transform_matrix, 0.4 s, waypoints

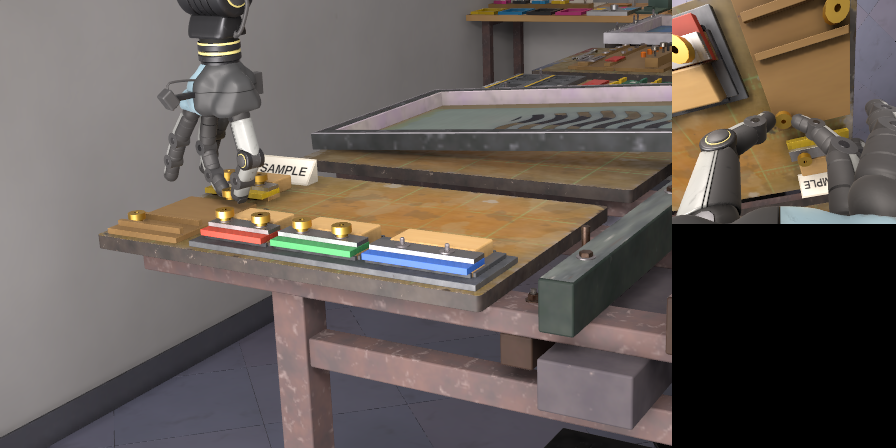R 493 267 46, -1 3 -100, -43 90 3, 20, tips 0 -23 176, 30 110 168, 0 20 178, -30 108 169. Base. Camera 295 -1281 431, 21 94 -28, 97 -24 -6
matrix: -0.904 -0.428 -0.007 0.493 -0.429 0.903 0.028 0.267 -0.005 0.029 -1.000 0.046; gripper: 0.020; thumb: 0.000 -0.023 0.176; index: 0.030 0.110 0.168; middle: 0.000 0.020 0.178; ring: -0.030 0.108 0.169
base: 0.000 0.000 0.000

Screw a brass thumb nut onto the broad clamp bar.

matrix: -0.850 -0.527 -0.009 0.507 -0.527 0.850 0.027 0.236 -0.006 0.028 -1.000 0.076; gripper: 0.005; thumb: 0.000 -0.020 0.175; index: 0.030 0.108 0.169; middle: 0.000 0.015 0.176
